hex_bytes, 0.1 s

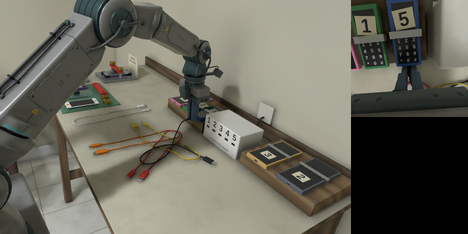R 90 406 842, 6 100 3, 51 0 -86, 8. Base. Camera 1278, 3 44 90, 100 -8 0

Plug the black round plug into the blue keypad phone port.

800800800800800800CB8800800800
